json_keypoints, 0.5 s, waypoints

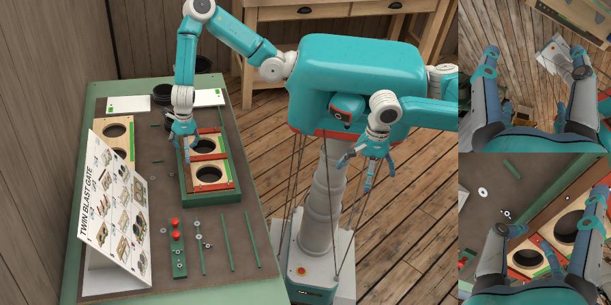R 226 -555 115, 0 -2 -100, -36 93 -2, 31, tips 0 -22 123, 93 0 111, 0 22 123, -93 0 112. L 418 27 295, 0 0 -100, 0 -100 0, 126, tips 0 73 123, 73 0 123, 0 -73 123, -73 0 123. Base. Camera 1358 -202 1135, -74 -12 -67, -19 98 2
{"right": {"points": [225.2, -552.2, 234.5, 234.8, -578.3, 115.0, 216.4, -530.8, 114.0], "thumb": [0.0, -22.1, 122.7], "index": [93.0, 0.0, 111.5], "middle": [0.0, 22.2, 122.6], "ring": [-92.6, 0.0, 111.8]}, "left": {"points": [418.5, 26.9, 414.8, 418.3, -46.2, 294.8, 418.4, 99.9, 294.8], "thumb": [0.0, 72.7, 123.1], "index": [72.8, 0.0, 123.1], "middle": [0.0, -72.8, 123.1], "ring": [-72.8, 0.0, 123.1]}, "base": [0.0, 0.0, 0.000]}

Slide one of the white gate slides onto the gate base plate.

{"right": {"points": [224.8, -551.5, 237.3, 234.5, -578.2, 117.8, 215.6, -529.4, 116.8], "thumb": [0.0, -22.8, 123.0], "index": [94.4, 0.0, 109.9], "middle": [0.0, 23.2, 123.4], "ring": [-95.5, 0.0, 109.3]}, "left": {"points": [418.9, 26.9, 414.7, 418.6, -46.2, 294.7, 418.6, 99.9, 294.6]}, "base": [-0.5, 0.0, 0.000]}
